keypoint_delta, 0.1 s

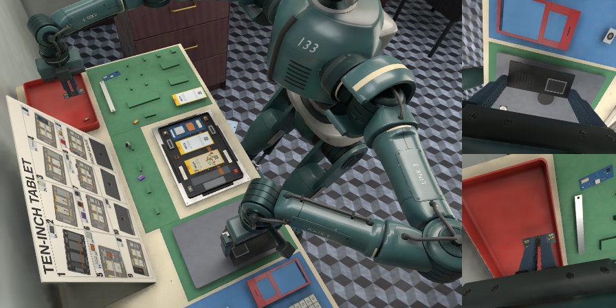R -423 784 729, 1 100 0, 90 0 44, 8. L 83 777 285, 0 100 0, -90 0 -43, 109. Base. Camera 1693, 4 83 55, 100 -5 0

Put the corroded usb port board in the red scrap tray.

R498509501505499503491499497 L500500500508500504492500496 B500500500
